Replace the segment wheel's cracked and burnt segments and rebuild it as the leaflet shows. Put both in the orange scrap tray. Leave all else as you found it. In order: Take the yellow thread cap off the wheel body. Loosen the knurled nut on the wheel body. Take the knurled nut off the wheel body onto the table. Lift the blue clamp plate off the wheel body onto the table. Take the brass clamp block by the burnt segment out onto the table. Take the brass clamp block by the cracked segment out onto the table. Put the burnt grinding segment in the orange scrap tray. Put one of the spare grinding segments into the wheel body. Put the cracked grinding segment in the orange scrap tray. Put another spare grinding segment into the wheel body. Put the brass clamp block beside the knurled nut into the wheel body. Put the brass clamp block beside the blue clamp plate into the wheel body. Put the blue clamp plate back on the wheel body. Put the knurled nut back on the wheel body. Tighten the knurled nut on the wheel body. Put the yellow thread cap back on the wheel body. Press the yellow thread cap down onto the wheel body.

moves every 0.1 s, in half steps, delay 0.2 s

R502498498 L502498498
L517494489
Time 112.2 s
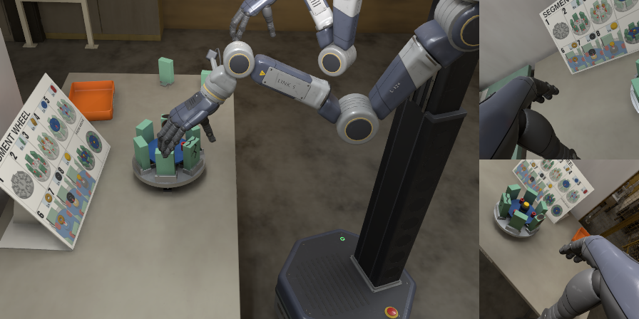C539 R516661590500600500406500466096t515488623i521606624m504606625r487607622l472604602e579670579 L476675477500600500594500534096t515512623i521394624m504394625r487393622l472396602e572656479

L541488472
L565482457
L579478445
L584476440
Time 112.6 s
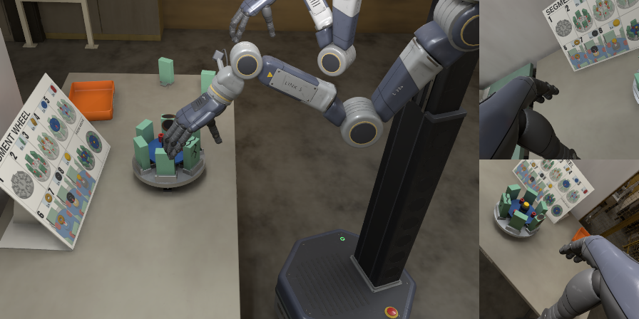C539 R516661590500600500406500466096t515488623i521606624m504606625r487607622l472604602e579670579 L482673473500600500594500534096t515512623i521394624m504394625r487393622l472396602e575657478

L586476441
R502500500 L586476441
L584476440
L584476440
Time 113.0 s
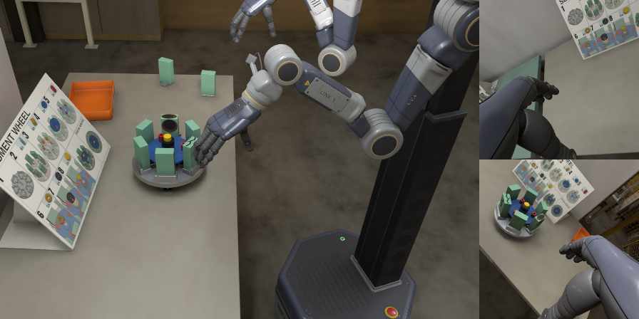C539 R516661590500600500406500466096t515488623i521606624m504606625r487607622l472604602e579670579 L500668460499600500594501534096t515512623i521394624m504394625r487393622l472396602e585663476

L586476441
L586474441
L586474441
L584476440
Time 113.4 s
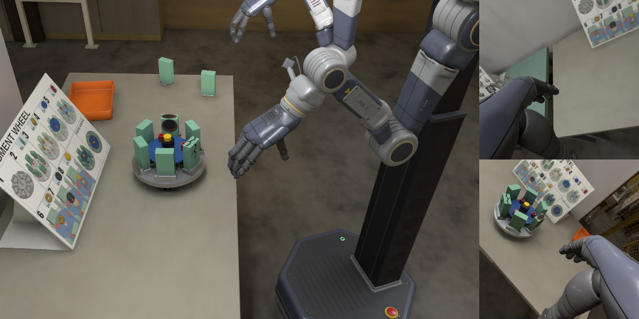C539 R516661590500600500406500466096t515488623i521606624m504606625r487607622l472604602e579670579 L519662447500600500594500534096t515512623i521394624m504394625r487393622l472396602e593666474

L584476440
L586476441
L584476442
L572478450
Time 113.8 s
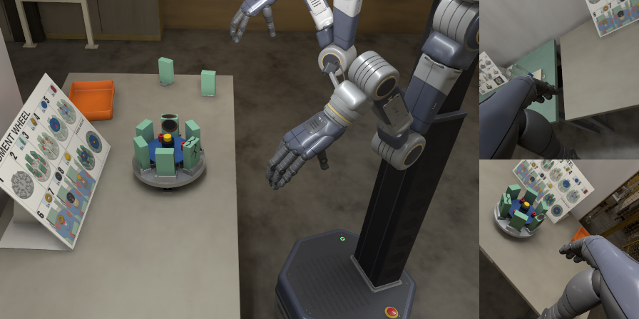C539 R516661590500600500406500466096t515488623i521606624m504606625r487607622l472604602e579670579 L538657434500600500594500534096t515512623i521394624m504394625r487393622l472396602e597667471

L553484464
L541488472e504496472
L538488473500500500500e530498457
L540488474e553496446
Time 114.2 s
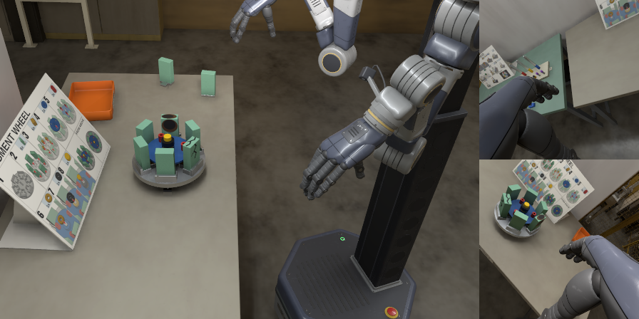C539 R516661590500600500406500466096t515488623i521606624m504606625r487607622l472604602e579670579 L552653424500600500594500534096t515512623i521394624m504394625r487393622l472396602e596666466

L545488471e563494444
L548486467e564490450
L550486468e558488457
L552486468e555486463
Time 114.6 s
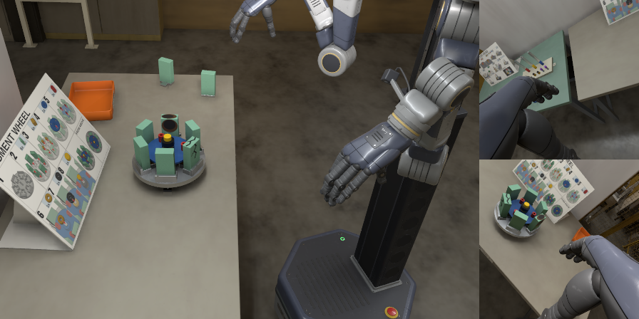C539 R516661590500600500406500466096t515488623i521606624m504606625r487607622l472604602e578670579 L561650418500600500594500534096t515512623i521394624m504394625r487393622l472396602e606665456

L555486465e555484465
L541488472e540486474
L519494490
hold
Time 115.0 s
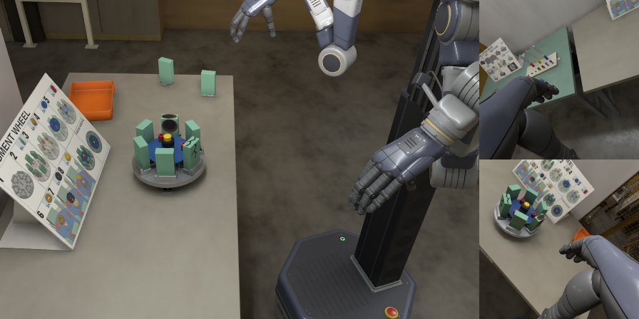C539 R516661590500600500406500466096t515488623i521606624m504606625r487607622l472604602e579670579 L572647410500600500594500534096t515512623i521394624m504394625r487393622l472396602e619662447

L502498502
hold
hold
hold
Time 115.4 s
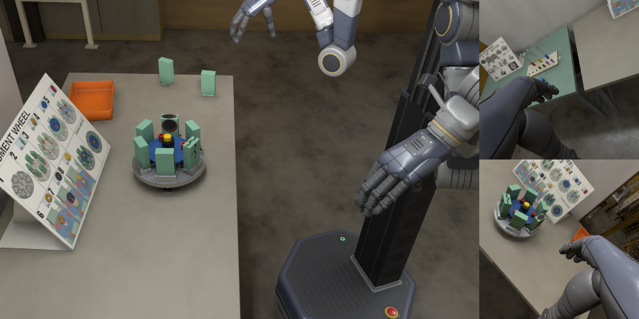C539 R516661590500600500406500466096t515488623i521606624m504606625r487607622l472604602e578670579 L573647409500600500594500534096t515512623i521394624m504394625r487393622l472396602e621661446

L503496503
L503496503
hold
hold
B501499500
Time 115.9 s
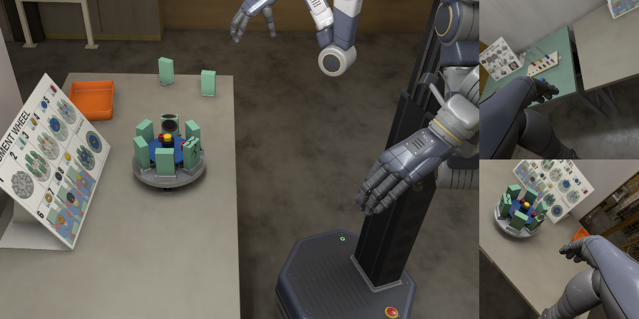C539 R516661590500600500406500466096t515488623i521606624m504606625r487607622l472604602e578670579 L573647410500600500594500534096t515512623i521394624m504394625r487393622l472396602e621661446

B507496497
B519489492
L495500503 B531482488
B540476484
B546472481
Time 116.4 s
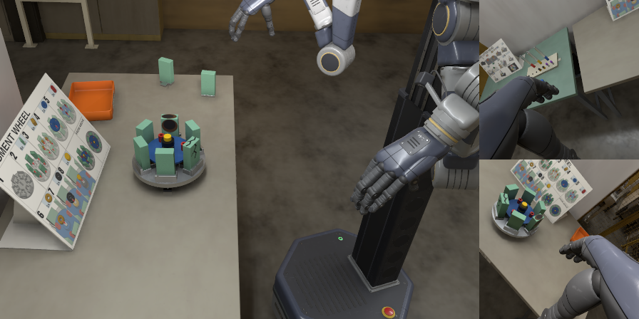C539 R515660591499600500406499467096t515488623i521606624m504606625r487607622l472604602e575670580 L569647410499600500594501533096t515512623i521394624m504394625r487393622l472396602e616661446

B549469480
B549469480
B546472481
B539476484
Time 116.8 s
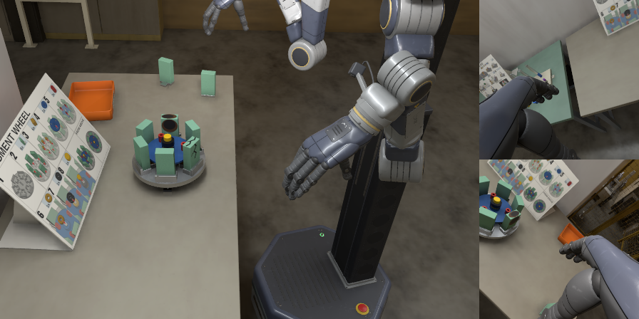C539 R493661602500600500404500472096t515488623i521606624m504606625r487607622l472604602e554670587 L537647419500600500596500528096t515512623i521394624m504394625r487393622l472396602e588661452

B530482487
B520488492
hold
hold
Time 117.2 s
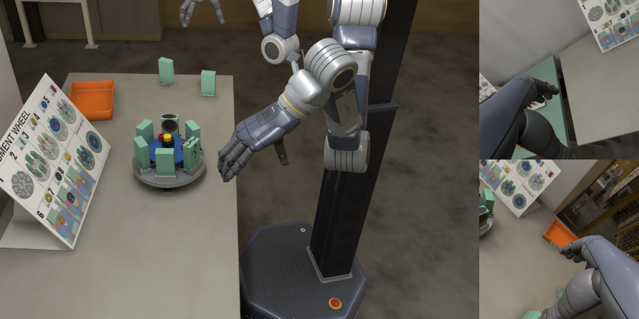C539 R476661613500600500403500477096t515488623i521606624m504606625r487607622l472604602e537670594 L510647428500600500597500523096t515512623i521394624m504394625r487393622l472396602e564661458

hold
hold
hold
hold
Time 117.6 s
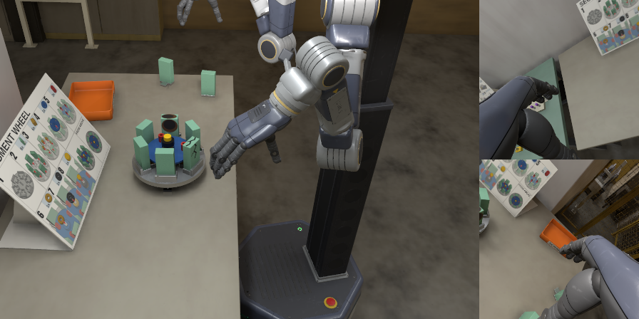C539 R476660614500600500403500478096t515488623i521606624m504606625r487607622l472604602e535670595 L510647428499600500597501522096t515512623i521394624m504394625r487393622l472396602e561661458

hold
hold
hold
hold
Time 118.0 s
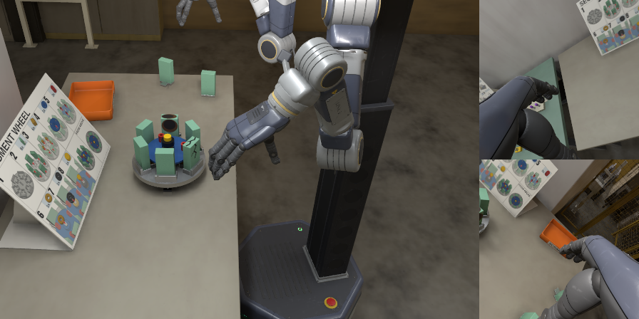C539 R474661614500600500403500478096t515488623i521606624m504606625r487607622l472604602e535670595 L508647428500600500598500522096t515512623i521394624m504394625r487393622l472396602e561661458

R502500500 L502500500
R500508502e500508500 L500508502e500508500
R500522502e498522500 L500520502e500522500
R502534502e500536500 L502532502e500534500
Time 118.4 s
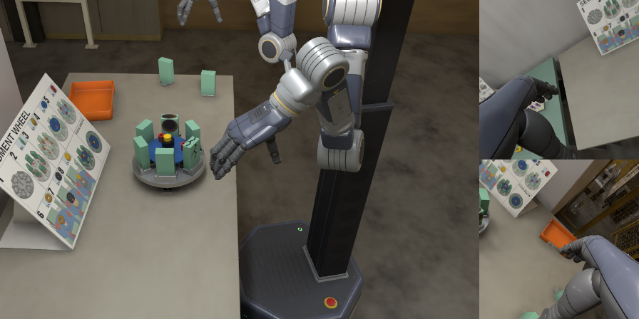C539 R475661614500600500403500478096t515488623i521606624m504606625r487607622l472604602e535670595 L509647428500600500597500522096t515512623i521394624m504394625r487393622l472396602e561661458

R502544500e507540497 L503544503e501542504
R504550501e513540495 L504550501e502546511
R504544501e509540498 L502544500e499542506
R502538500e500540500 L502538502e498538500
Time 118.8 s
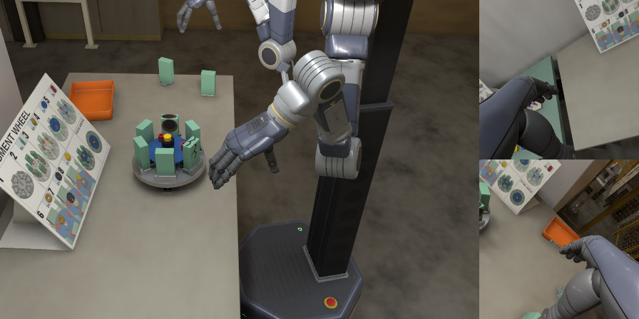C539 R474668614500600500403500478096t515488623i521606624m504606625r487607622l472604602e536677595 L508654428500600500597500522096t515512623i521394624m504394625r487393622l472396602e561668459

R500540502e500540500 L502538502e500540500
R502540502e498540502 L502538502e500540498
R503540503e500540500 L502540500e500540500
R502536500e498540502 L504538501e500538498
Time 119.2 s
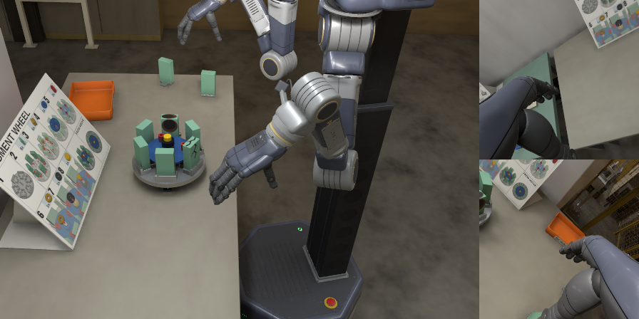C539 R474678614500600500403500477096t515488623i521606624m504606625r487607622l472604602e537686595 L509664428500600500597500522096t515512623i521394624m504394625r487393622l472396602e561678460

R502538500e498540502 L504536501e500538498
R502534502e491540502 L502532502e498536491
R502522500e482534506 L502520502e497528487
hold
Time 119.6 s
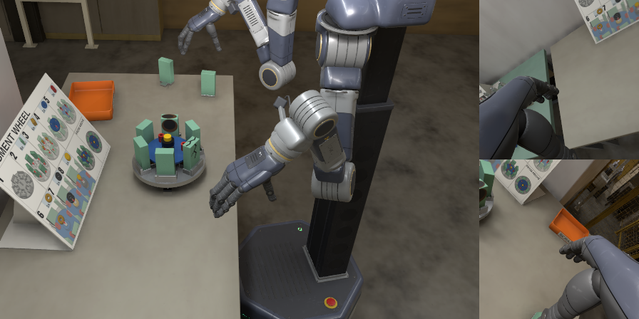C539 R475687614500600500403500478096t515488623i521606624m504606625r487607622l472604602e537695595 L509673428500600500597500522096t515512623i521394624m504394625r487393622l472396602e561687460

hold
hold
hold
hold
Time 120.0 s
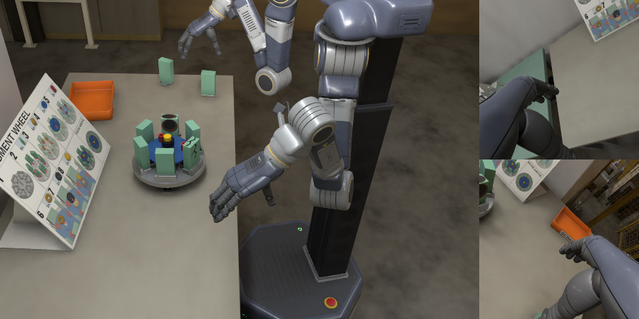C539 R474689614500600500403500478096t515488623i521606624m504606625r487607622l472604602e534699596 L509676428500600500598500522096t515512623i521394624m504394625r487393622l472396602e561690458

hold
Rr500497501
R502500502i501500500m501500500r500476499l501488505
Ri502500500m502500500r501442481l505457504
Ri502500500r502441455l507438480
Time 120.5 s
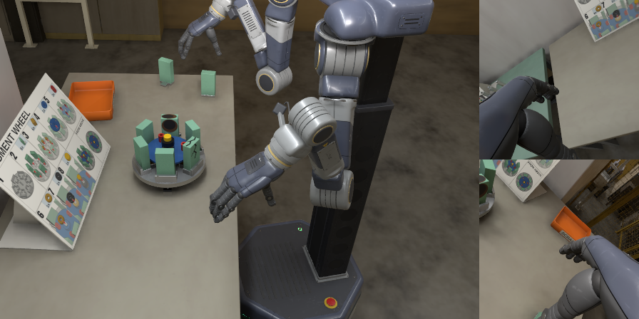C539 R474690614500600500403500478096t515488623i521606624m504606625r487606622l472604602e535699595 L509676428500600500597500522096t515512623i521394624m504394625r487393622l472396602e561690458

Rr503464451l505452456
Rl503480459
hold
Rr500500497l500501492
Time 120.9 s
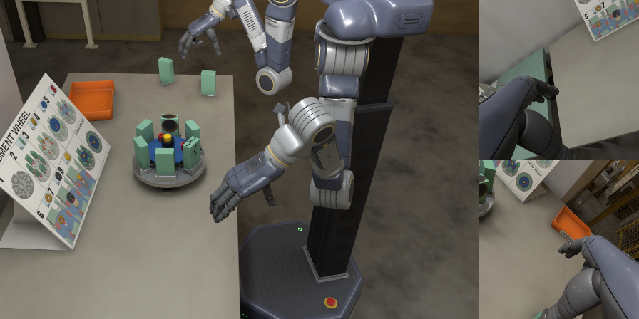C539 R475690614500600500403500478096t515488623i523605624m506606625r490540581l478540584e535699595 L509676428500600500597500522096t515512623i521394624m504394625r487393622l472396602e561690458

R501500496500498500500t500505501i500491501m500494500r500501496
R499500484500494500500t500512501i500485501m500488500r500501496
R495500466500486500500t500512501i501487500m500488500
R489502445500478500500t500513500i501489500m500488500
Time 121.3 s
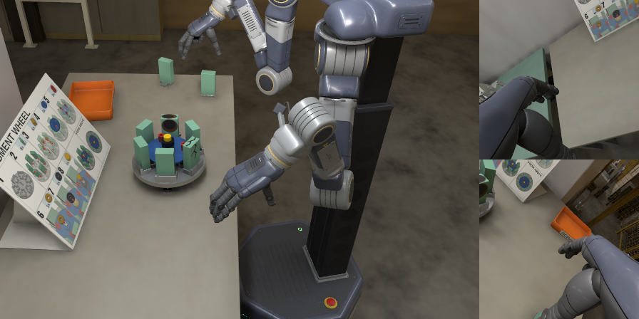C539 R474690614500600500403500477096t515489623i523603625m506605625r490540569l479539561e535699595 L509676428500600500597500522096t515512623i521394624m504394625r487393622l472396602e561690458

R485504427500472500500t500512500i500488500m500488500
R482504414500466502500t500513500i500487500m500488500
R479504406498464502500t500512500i500488500m501488500
R480504402498462500500t500511500i500495500m501488500
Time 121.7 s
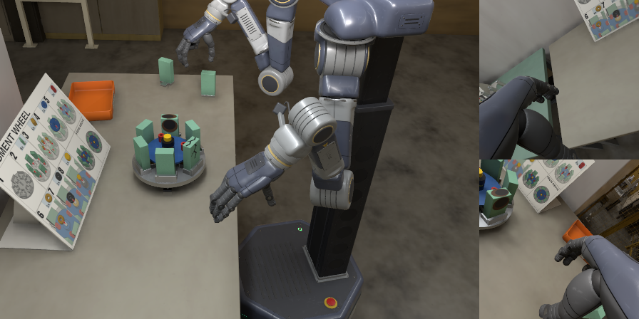C539 R472690602500600501408501462066t515506624i524585625m506588625r490540566l478539560e536699595 L509676428500600500597500522096t515512623i521394624m504394625r487393622l472396602e561690458

R480504404498462500500t500508500i500496500m500495500
R480506404498462500500t500502500m500496500
R480506404500462502500i500499500
R480506404500464502500t501508498i499495499m500493498r500500498l501500498
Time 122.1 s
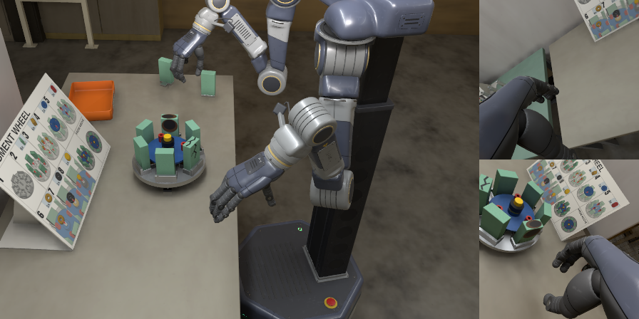C539 R467691580501600500422501437040t515519624i524574625m507574625r490540566l478539560e533699596 L509676428500600500597500522096t515512623i521394624m504394625r487393622l472396602e561690458

R480508404498464502500t500501500i500499500m500499500r500500499l500500499
R478508403498462502500i500501500r500500501
R478510403498462500500t499497501r500500501l500500501
R480512404498462500500i500501500
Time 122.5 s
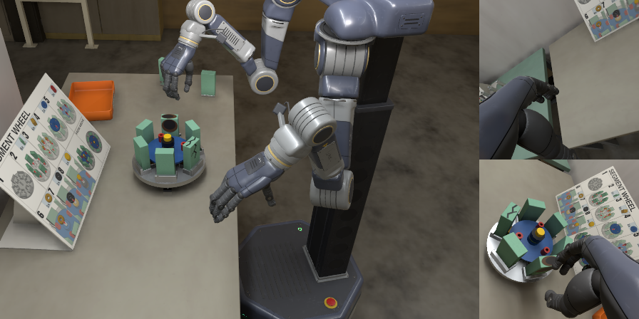C539 R463693558500600501443501418031t516524624i523570625m506570624r490540565l479539559e524698595 L509676428500600500597500522096t515512623i521394624m504394625r487393622l472396602e561690458

R481516408498464502500
R484522423498470502500
R487522446498478502500
R493512474
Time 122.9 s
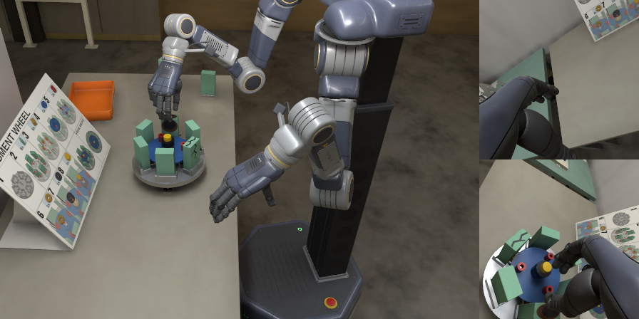C539 R458696536501600501470501405036t515521625i524572625m507572625r490540566l479539560e512695591 L509676428500600500597500522096t515512623i521394624m504394625r487393622l472396602e561690458

hold
hold
R501498504498500500500
hold
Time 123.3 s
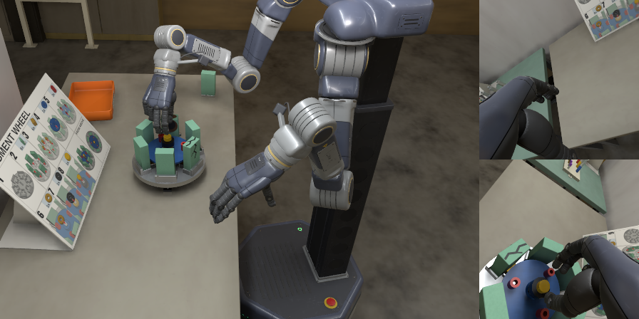C539 R456700528500600501479501402036t515521625i524572625m507572625r490540566l479539560e509693589 L509676428500600500597500522096t515512623i521394624m504394625r487393622l472396602e561690458

hold
hold
hold
R501498504
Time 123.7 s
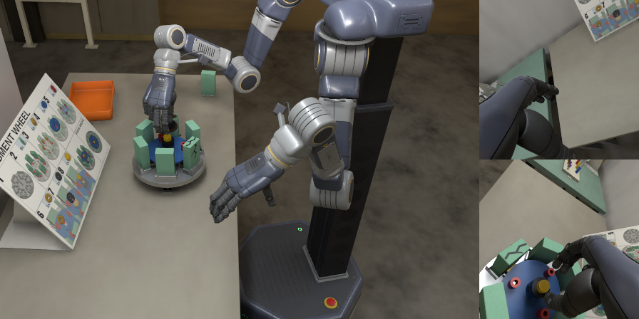C539 R456700528500600500479500402036t515521625i524572625m507572625r490540566l479539560e509693589 L509676428500600500597500522096t515512623i521394624m504394625r487393622l472396602e561690458

hold
R501498504
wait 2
R503524503
R503550503
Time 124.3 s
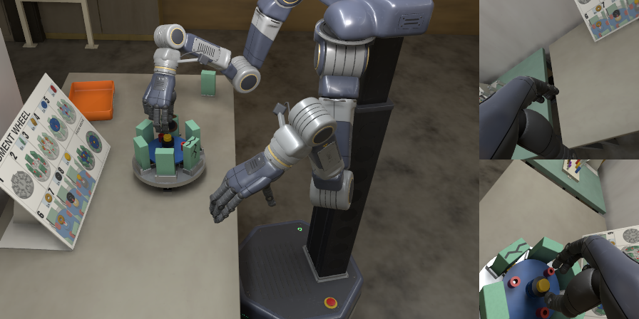C539 R456699529500600500479500402036t515521625i524572625m507572625r490540566l479539560e509693589 L509676428500600500597500522096t515512623i521394624m504394625r487393622l472396602e561690458

R501550504
R501536504
R502520502
hold
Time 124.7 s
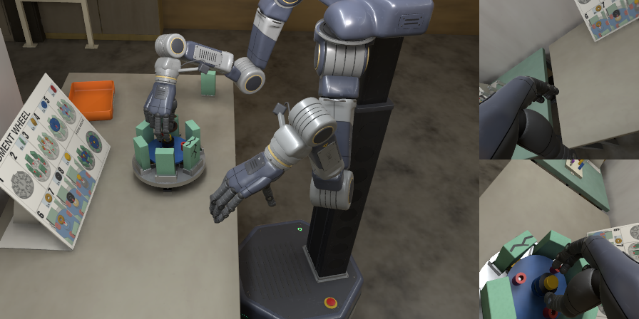C539 R456707529500600500479500402036t515521625i524572625m507572625r490540566l479539560e513695591 L509676428500600500597500522096t515512623i521394624m504394625r487393622l472396602e561690458

hold
hold
Rt500506500i500496500m500495500
hold
Rt500506500i500496500m500495500
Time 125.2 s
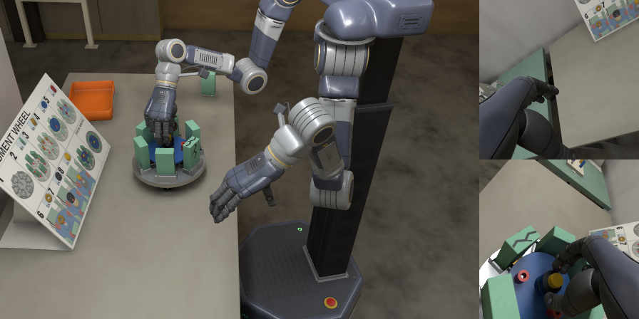C539 R456710529500600500479500402036t515521625i524572625m507572625r490540566l479539560e515696591 L509676428500600500597500522096t515512623i521394624m504394625r487393622l472396602e561690458

Rt500505500i500496500m500499500
Rt500505500i500496500
Rt500504500i500496500
Rt500504500i500496500
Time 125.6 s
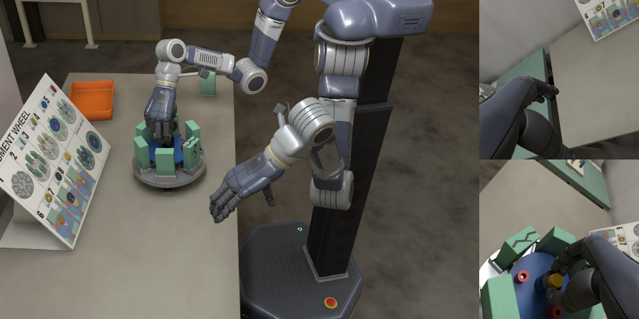C539 R456710529500600500479500402024t515529625i524567625m507568626r490540566l479539560e515696591 L509676428500600500597500522096t515512623i521394624m504394625r487393622l472396602e561690458

Rt500501499i500501500m500499499
Rt501507498i499497499m500495498r500500499l500500499
Rt502517495i499492498m499491497r500500497l501500498
Rt503526490i498487496m499486495l501500497
Rt503527489i498487496m499485495r500500497
Rt503527489m499484494r500500497l501500497
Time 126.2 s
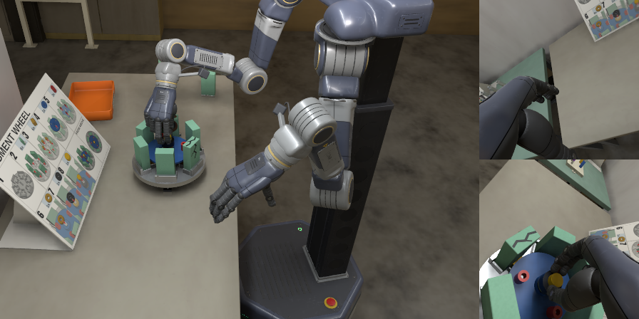C539 R456710529500600500479500402020t515532624i524564625m506568625r490540565l479539559e515696591 L509676428500600500597500522096t515512623i521394624m504394625r487393622l472396602e561690458

Rr500500497
Ri499490496m500491496r500500497l500501498 L500500502
Ri499489496r500500497l500500498
Rt501524489l500500498
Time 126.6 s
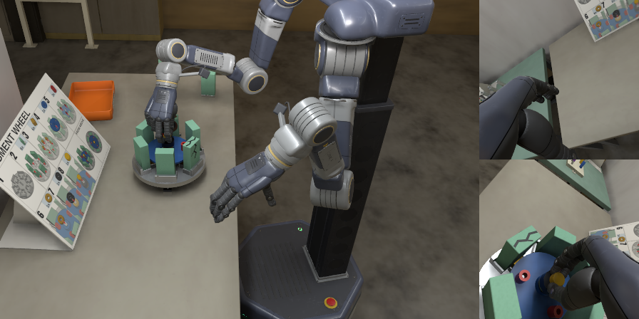C539 R456710529500600500479500402012t516535623i523561624m505563624r490540561l479539555e515696591 L509676428500600500597500522096t515512623i521394624m504394625r487393622l472396602e561690458

Rr500501498l500501498
R500498500
R500496500
R500494500t501524490m500490496r499501499l500501499
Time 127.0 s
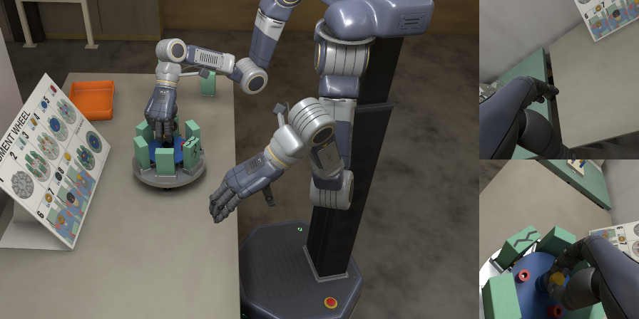C539 R456710529501600500479500402012t516536623i524560624m505564624r491540558l479540553e515696591 L509676428500600500597500522096t515512623i521394624m504394625r487393622l472396602e561690458

R500492500
R500490500500500502500
R500490500t501524490r500501499l500501499
hold
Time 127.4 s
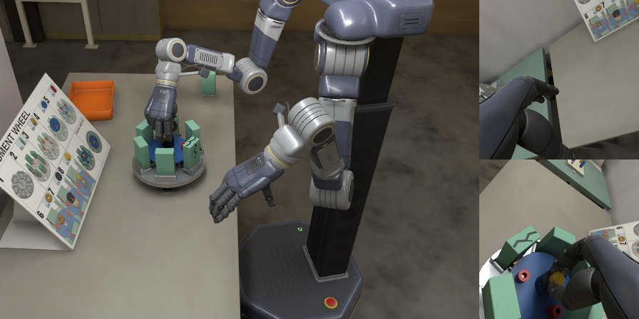C539 R456709529501600500479500402012t516536623i524560624m506564624r490541557l478541551e515695591 L509676428500600500597500522096t515512623i521394624m504394625r487393622l472396602e561690458

hold
hold
Rt500519493i498492497m500492497r500501500
Rt500516494i498493498m500494498
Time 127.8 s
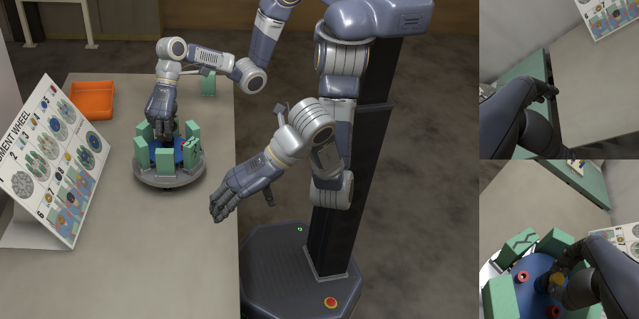C539 R456709529500600500479500402012t516536623i524560624m506564624r490542556l478542551e514695591 L509676428500600500597500522096t515512623i521394624m504394625r487393622l472396602e561690458

Rt500514495i498494498m501495498
R500494502t500512496i499495498
R500486502t500511496m500496498 L502498502
R498474502t500510497i499496499
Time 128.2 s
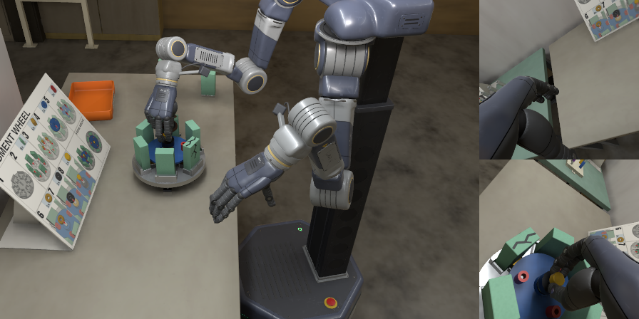C539 R456709529500600500479500402013t515535623i523561625m506565625r490543556l478542551e514695591 L509676428500600500597500522096t515512623i521394624m504394625r487393622l472396602e561690458

R496456507t500509497
R490442518
R474454546t501508498
R456476570
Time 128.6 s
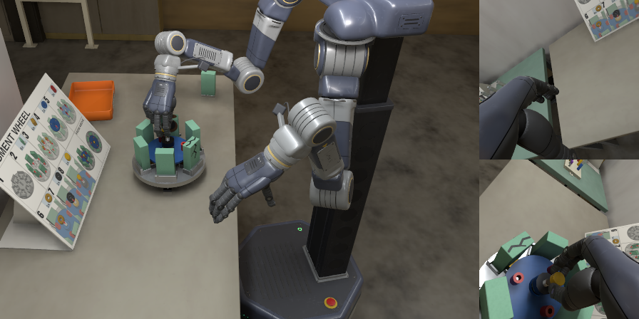C539 R456703530500600500479500402014t515535623i523562625m506565625r490543556l478542551e511694590 L509676428500600500597500522096t515512623i521394624m504394625r487393622l472396602e561690458

R447500583m500496499
R445516586
R445528586
R445534584502500500500
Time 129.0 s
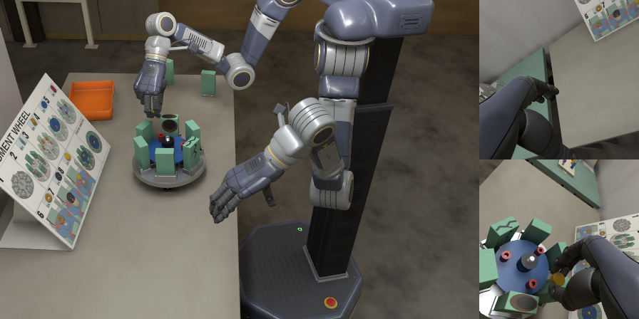C539 R447697543500600500479500402014t515535624i523561625m506565625r490543556l478542551e505692592 L509676428500600500597500522096t515512623i521394624m504394625r487393622l472396602e561690458

R448544581
R451552577
R456562570
R462574561
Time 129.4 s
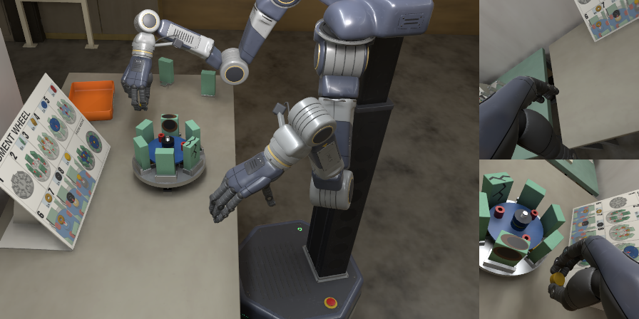C539 R434705561500600500479501402014t515535624i523561625m506565625r490543556l478542551e502690597 L509676428500600500597500522096t515512623i521394624m504394625r487393622l472396602e561690458

R469584549
R478592536
R487590522
R496582509
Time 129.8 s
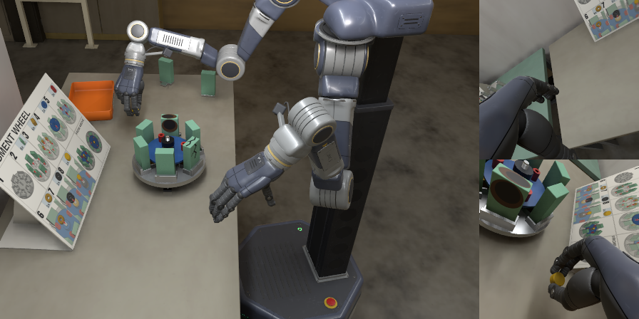C539 R425722575501600500479501402014t515535624i523561625m506565625r490543556l478542551e500689601 L509676428500600500597500522096t515512623i521394624m504394625r487393622l472396602e561690458

R501558504
R504532501
R502512500
hold
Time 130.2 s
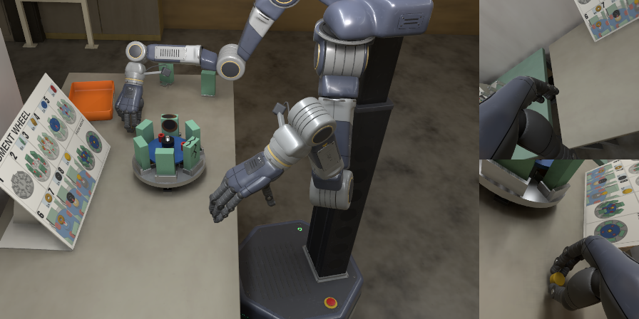C539 R423739578500600501479501402014t515535624i523561625m506565625r490543556l478542551e500689601 L509676428500600500597500522096t515512623i521394624m504394625r487393622l472396602e561690458

hold
Rt501508498
Rt501506498i500497499m500497499
Rt500502500i500499500m500499500
